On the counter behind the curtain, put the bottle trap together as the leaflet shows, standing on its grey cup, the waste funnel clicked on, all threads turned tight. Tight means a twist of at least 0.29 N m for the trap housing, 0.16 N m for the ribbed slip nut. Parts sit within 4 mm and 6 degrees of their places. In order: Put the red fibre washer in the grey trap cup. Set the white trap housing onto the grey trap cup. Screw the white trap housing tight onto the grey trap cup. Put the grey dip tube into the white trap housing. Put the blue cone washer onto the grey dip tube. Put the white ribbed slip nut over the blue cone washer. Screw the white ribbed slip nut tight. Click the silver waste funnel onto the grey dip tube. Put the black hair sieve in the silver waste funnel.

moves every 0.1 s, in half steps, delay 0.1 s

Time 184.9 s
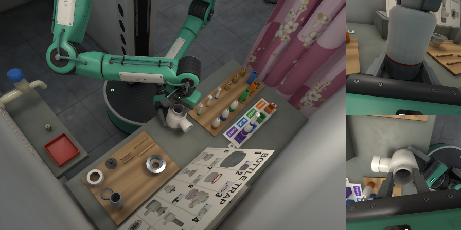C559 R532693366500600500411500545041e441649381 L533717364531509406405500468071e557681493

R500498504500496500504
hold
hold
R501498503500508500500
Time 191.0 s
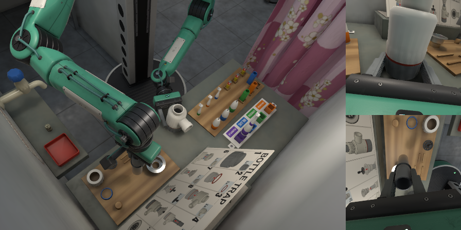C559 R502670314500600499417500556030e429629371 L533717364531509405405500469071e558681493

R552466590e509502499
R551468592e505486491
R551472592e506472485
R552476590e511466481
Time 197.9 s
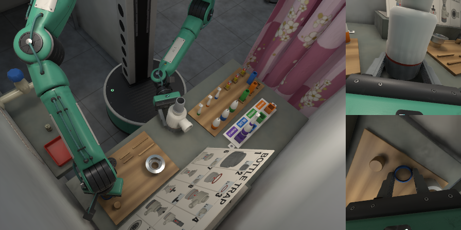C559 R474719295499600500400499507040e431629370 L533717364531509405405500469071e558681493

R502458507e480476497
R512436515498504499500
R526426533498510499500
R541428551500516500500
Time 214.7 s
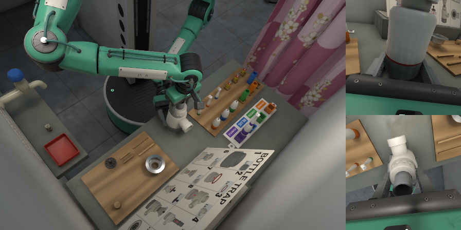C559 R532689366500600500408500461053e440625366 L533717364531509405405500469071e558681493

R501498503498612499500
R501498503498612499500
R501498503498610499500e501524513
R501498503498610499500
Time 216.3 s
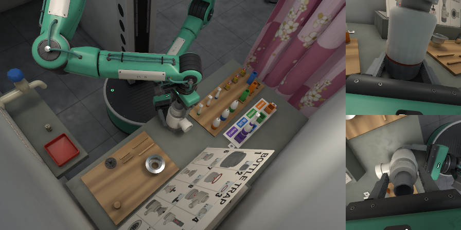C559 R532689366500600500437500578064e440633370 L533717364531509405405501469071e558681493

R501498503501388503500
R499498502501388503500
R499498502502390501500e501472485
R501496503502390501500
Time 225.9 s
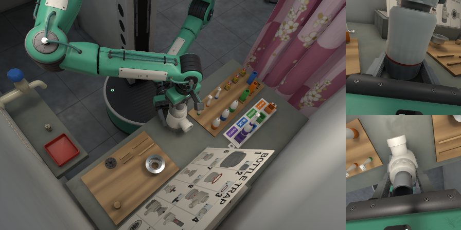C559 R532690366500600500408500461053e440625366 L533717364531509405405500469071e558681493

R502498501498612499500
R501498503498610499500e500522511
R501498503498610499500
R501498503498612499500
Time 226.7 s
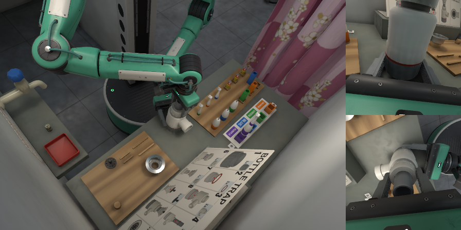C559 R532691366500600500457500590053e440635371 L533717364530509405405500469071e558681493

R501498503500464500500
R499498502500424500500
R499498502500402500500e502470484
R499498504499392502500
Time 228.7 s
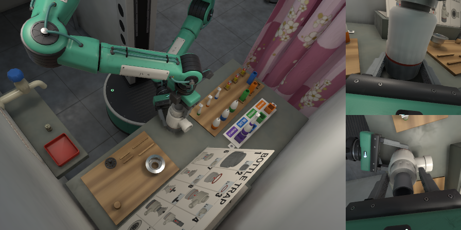C559 R532691366500600500580500440064e443612361 L533717364531509405405500469071e558681493

R501498503502390501500
R499496502500388500500
R499498504499394502500
R501498503499414502500
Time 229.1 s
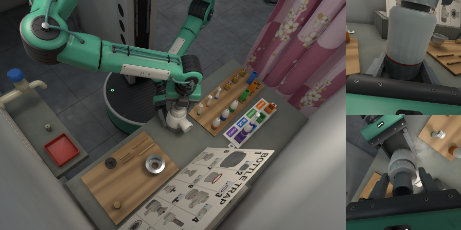C559 R532691366500600500598500518064e444608360 L533717364531509405405500469071e558681493

R501498503502436501500
R501498503502466501500
R499498502500488500500
hold
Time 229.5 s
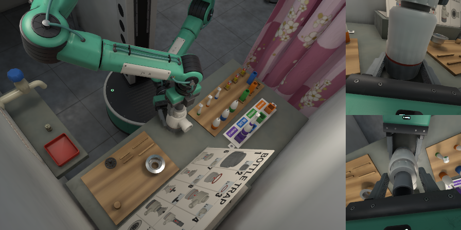C559 R532691366500600501584500554064e445607360 L533717364531509405405500469071e558681493

hold
R501498503498522499484
R501498503498548499500e502504501
R500498504500574500500
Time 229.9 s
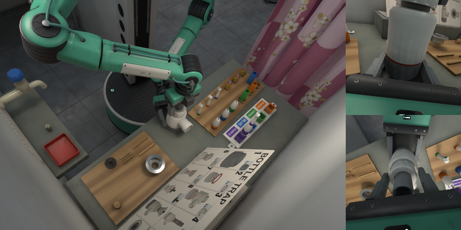C559 R532691366500600500589500545054e444607360 L533717364531509405405500469071e558681493

R501498503500594500500
R501498503499602497500
R500498504499604497500e496516505
R503498503498606499500
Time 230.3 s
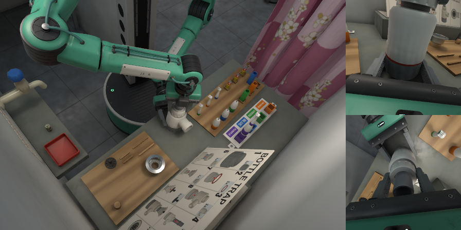C559 R532691366500600500598500478054e443611361 L533717364531509405405500469071e558681493

R503498503498604499500
R503498503499604497500
R501498503497606497500e493518506
R501498503497606497500
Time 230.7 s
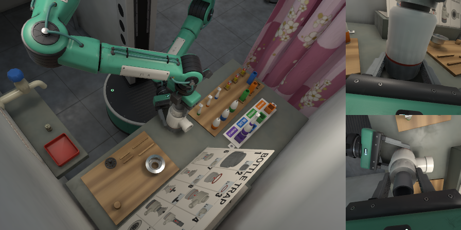C559 R532691366500600501555501416054e442615362 L533717364531509405405500469071e558681493

R504498501497604497500
R504498501498604499500e500518506
R504498501498604499500
R501498503496604499500
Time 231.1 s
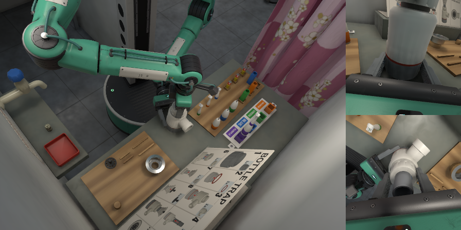C559 R532691366499600501480501402054e442619364 L533717364531509405405499469071e558681493

R501498503496604499500
R502498501496604499500e497518508
R502498501496604499500
R502498501496606499500
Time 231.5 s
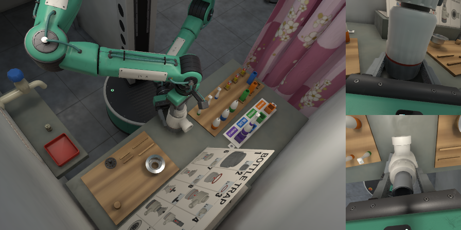C559 R532691366500600501417500444054e441623366 L533717364531509405405499469071e558680493

R501498503498602499500e501522509
R501498503498584499500
R501498503498568499500
R501498503498560499500
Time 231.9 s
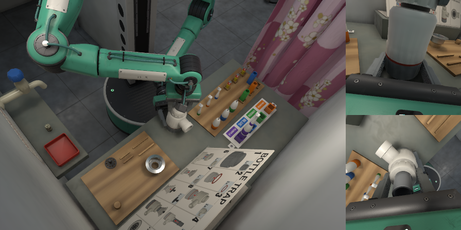C559 R532691366500600500400500508054e440628367 L533717364530509405405500470071e558681493

R501498503500554500500
R501498503500542500500
R501498503500528500500e504502501
R501498503500522500500
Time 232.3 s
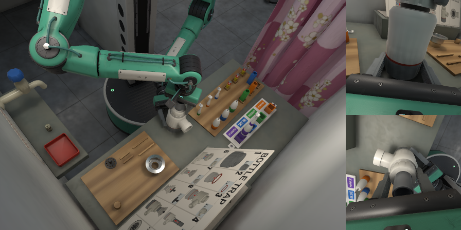C559 R532691366500600500409500541054e440630369 L533717364530509405405500470071e558681493

R501498503500500500500 L501498503500500500500
hold
hold
hold
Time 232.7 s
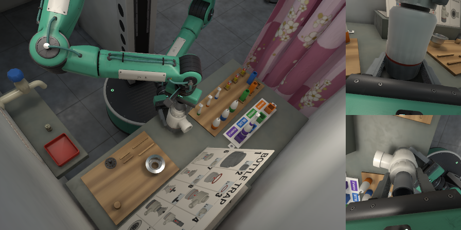C559 R532691366500600500410500543054e440630369 L533717364530509405405500470071e558681493

hold
R499498502500514500500
R499498502500526500500
R501498503498522499500
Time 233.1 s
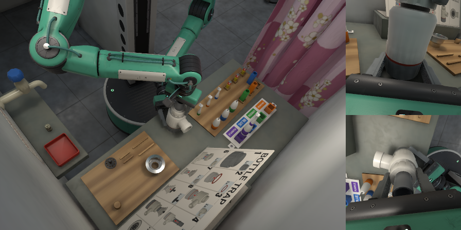C559 R532691366500600501414500550054e440630369 L533717364529509405404500471071e559681493

hold
hold
hold
R500498504500502500510
hold
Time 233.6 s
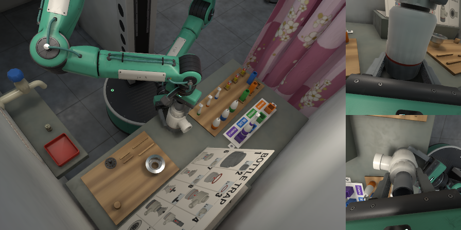C559 R532691366500600500416500554053e440631369 L533717364529509405404500471071e559681493

hold
R501498503
R501486503
R501462503
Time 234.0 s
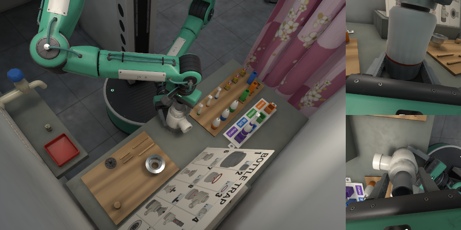C559 R532691366500600500416500554063e440631369 L533717364530509405405500470071e558681493

R498436499
R498414495
R491430479500496500500
R481474453500488500500
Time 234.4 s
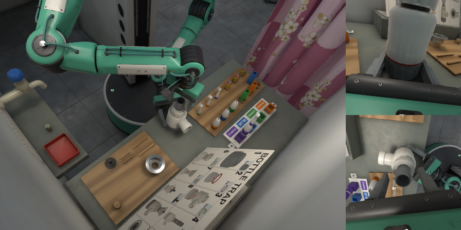C559 R532677365500600500416500554063e439625367 L533717364530509405405500470071e558681493

R472518432501482503500
R470542425499480502500
R470552425500480500520e485496501
R470552425500480500500
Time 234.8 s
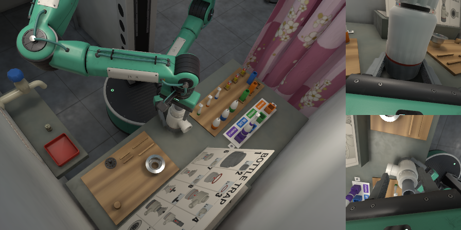C559 R526682350500600500409500543063e435624367 L533717364530509405405500470071e558681493

R469550422500480500500
R470552425500480500500
R470552425498480499500
R471552428498480499500
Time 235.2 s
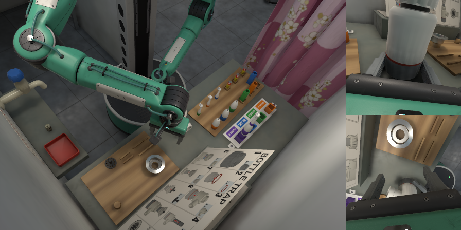C559 R519693333500600501404500529083e434625367 L533717364530509405405500470071e558681493

R474544437497484501500
R481532454497488501500
R490518475498492499500
R497506490
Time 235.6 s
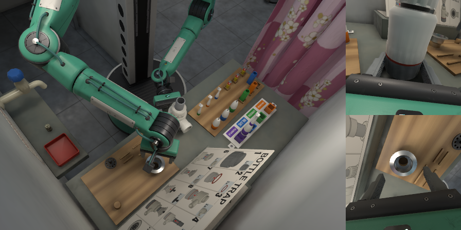C559 R514702320500600500402500518083e437626367 L533717364530509405405500470071e558681493

hold
hold
hold
R500516504
R500534504
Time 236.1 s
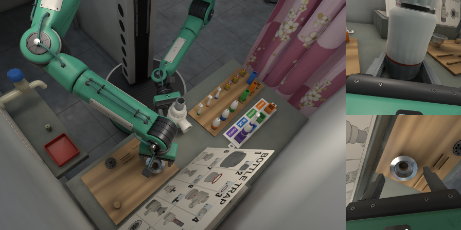C559 R514703320500600499401500517083e437627368 L533717364530509405405500470071e558681493

R500540504
R500532504e515508501
R500518504
R501504503500500500500
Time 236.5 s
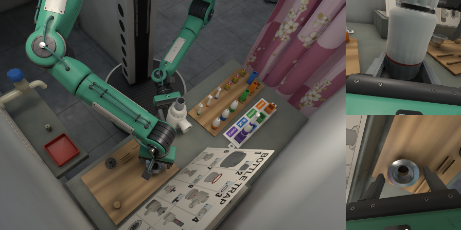C559 R514711320500600499401500517083e439629368 L533717364530509405405500470071e558681493

hold
hold
R501496503500500500468
hold
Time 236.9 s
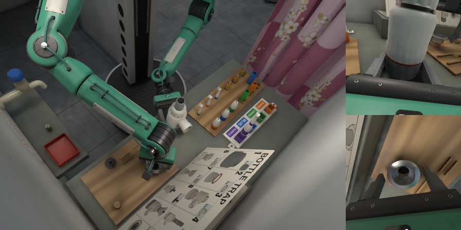C559 R514712320500600500402500517083e439629368 L533717364530509405405500470071e558681493

hold
hold
R499492502
R499472502
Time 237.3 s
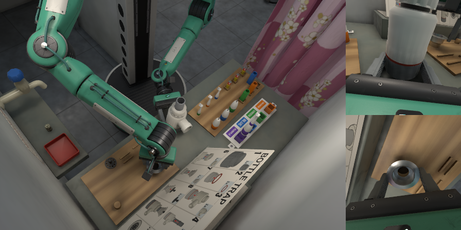C559 R514712320500600500401500517065e439629368 L533717364530509405405500470071e558681493

R501446503
R502420505
R501402509
R506396519500502500500
